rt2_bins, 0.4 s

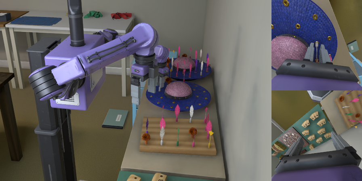R 402 -332 439, 0 0 -100, 39 92 0, 94. L 383 465 95, 0 0 -100, -74 67 0, 22. Base. Camera 547 -1324 965, -15 88 -45, 98 17 0

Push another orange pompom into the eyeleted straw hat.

0 128 128 128 128 128 128 0 128 128 166 128 128 128 195 128 128 128
